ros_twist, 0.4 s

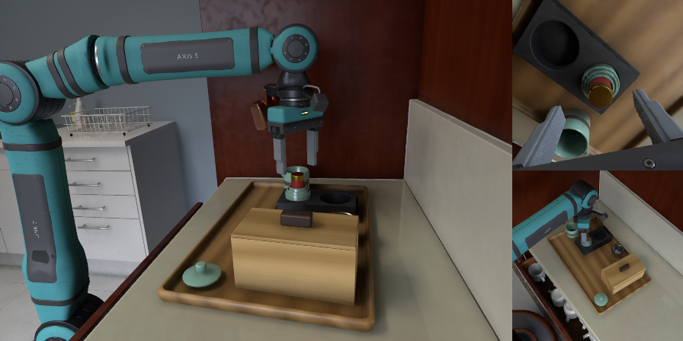R 625 120 107, 0 0 -100, -61 -79 0, 75. Camera 736 -555 311, -27 91 -30, 96 27 -6

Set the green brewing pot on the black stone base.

twist: {linear: {x: -0.024, y: 0.119, z: -0.002}, angular: {x: 0.00, y: 0.00, z: 0.65}}
gripper: {position: 0.075}
